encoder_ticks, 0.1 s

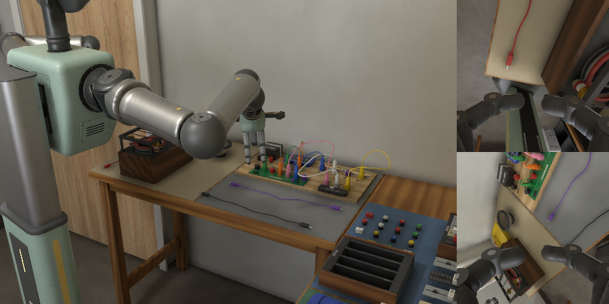R joints 112 101 -104 129 -53 8 -102, 478 -348 284, 55 44 -71, -48 -52 -70, 16, tips 0 -18 129, 23 102 130, 0 16 131, -23 102 129. L joints 105 79 -106 126 -78 10 -106, 392 333 181, 0 -22 -98, 45 -87 19, 16, tips 0 18 129, 23 -103 129, 0 -16 131, -23 -103 129. Torso joints 777. Base. Camera -618 -1285 849, 66 63 -40, 68 -73 -3
3317,3196,864,3518,1442,2140,883,16,0,-18,129,23,102,130,0,16,131,-23,102,129,3237,2948,843,3477,1161,2162,839,16,0,18,129,23,-103,129,0,-16,131,-23,-103,129,777,0,0,2048

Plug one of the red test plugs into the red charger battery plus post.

3323,3196,873,3518,1431,2146,889,16,0,-18,129,23,103,129,0,17,131,-23,102,129,3259,2820,705,3382,1164,2219,786,16,0,18,129,23,-103,129,0,-17,130,-23,-102,129,771,0,0,2048
